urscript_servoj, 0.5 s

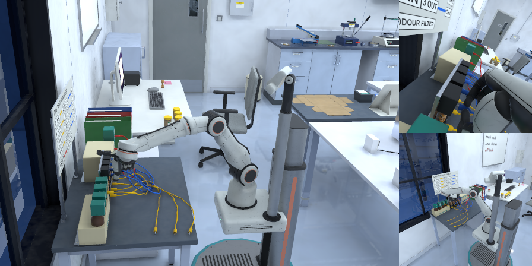R joints -21 28 75 -80 106 90, 701 49 149, 22 -15 -96, -6 -99 14, 0, tips 24 53 154, 26 80 156, 9 64 89, -14 61 80, -31 59 72. Torso joints 347. Base. Camera 560 1735 1109, -14 -91 -40, -99 13 4
servoj([-0.3645, 0.4897, 1.3046, -1.3888, 1.8573, 1.5784])
rq_move(255)
set_thumb([0.024, 0.053, 0.154])
set_index([0.026, 0.080, 0.156])
set_middle([0.009, 0.064, 0.089])
set_ring([-0.014, 0.061, 0.080])
set_little([-0.031, 0.059, 0.072])
set_torso([0.347])
set_base([0.000, 0.000, 0.0000])

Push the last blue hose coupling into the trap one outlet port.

servoj([-0.3563, 0.5763, 1.1761, -1.4225, 1.9474, 1.5385])
set_thumb([0.028, 0.075, 0.142])
set_index([0.031, 0.059, 0.143])
set_ring([-0.015, 0.060, 0.080])
set_base([0.000, 0.000, 0.0001])
